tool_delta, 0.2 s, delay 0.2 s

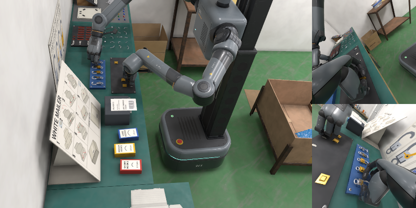R -217 1022 1355, 1 100 1, -22 1 -98, 5, tips 17 31 108, 25 62 109, 6 43 72, -13 40 64. L -22 1034 1219, 0 100 -2, 18 -2 -98, 0, tips 17 -34 107, 25 -57 109, 6 -44 71, -13 -40 63. Camera 1040, 7 69 72, 99 -11 0

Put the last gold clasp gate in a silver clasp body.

R507501487501504499501t501500500i500499500m500500502r500500503 L493505485500500500499t501493497i500505497m500500496r500500496
